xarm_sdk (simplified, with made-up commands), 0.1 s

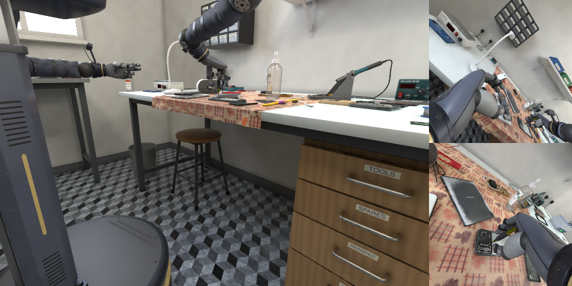R 547 -190 817, 14 -7 -99, 82 -56 15, 22, tips 15 29 124, 24 66 125, 6 66 125, -10 40 66, -21 39 60. L 470 229 905, 29 -96 0, -96 -29 0, 35, tips 15 -22 124, 24 -72 125, 6 -72 125, -10 -40 66, -22 -39 59. Base. Camera -283 -670 856, 82 49 -29, 52 -86 0
right.set_servo_cartesian([547.1, -190.2, 816.5, 171.1, -1.4, 56.0])
right.set_gripper_position(198)
right.move_thumb(15.4, 28.6, 124.0)
right.move_index(23.7, 65.8, 125.5)
right.move_middle(6.3, 66.1, 124.8)
right.move_ring(-9.8, 40.3, 65.8)
right.move_little(-21.4, 38.7, 59.8)
left.set_servo_cartesian([470.4, 229.4, 904.6, -93.8, -89.8, -159.2])
left.set_gripper_position(309)
left.move_thumb(15.4, -22.1, 124.1)
left.move_index(23.6, -72.0, 125.2)
left.move_middle(6.0, -71.9, 125.3)
left.move_ring(-9.7, -39.9, 65.7)
left.move_little(-21.6, -38.5, 59.3)
base.move(0.0, 0.0, 0.0)

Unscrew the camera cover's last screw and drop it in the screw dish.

right.set_servo_cartesian([546.6, -188.7, 811.4, 170.9, -0.9, 38.0])
right.set_gripper_position(200)
right.move_thumb(15.6, 28.9, 124.0)
right.move_index(23.6, 65.1, 125.5)
right.move_middle(6.3, 67.0, 124.8)
right.move_ring(-9.8, 40.6, 65.4)
right.move_little(-21.2, 38.7, 59.9)
left.set_servo_cartesian([471.3, 229.2, 904.1, -99.6, -89.9, -153.4])
left.set_gripper_position(306)
left.move_thumb(15.6, -22.1, 124.4)
left.move_index(23.6, -71.5, 125.2)
left.move_middle(6.0, -72.0, 125.3)
left.move_ring(-9.8, -39.9, 65.7)
left.move_little(-21.4, -39.0, 58.7)
